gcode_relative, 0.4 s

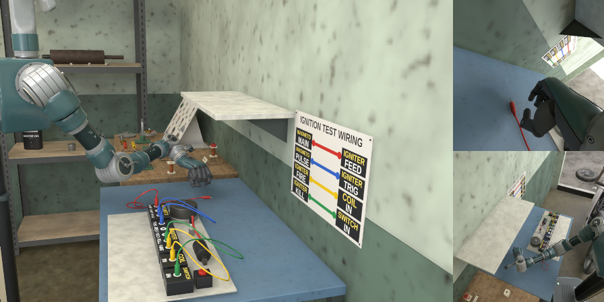R 598 -162 48, 3 -39 -92, 34 -86 37, 8, tips 17 30 106, 18 64 108, 6 43 74, -10 40 66, -21 39 60. Base. Camera -232 -1448 584, 57 78 -25, 81 -59 2

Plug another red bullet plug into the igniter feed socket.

G91 G1 X9.4 Y-2.0 Z-12.4 A8.9 B-8.9 C-10.4 S8.9
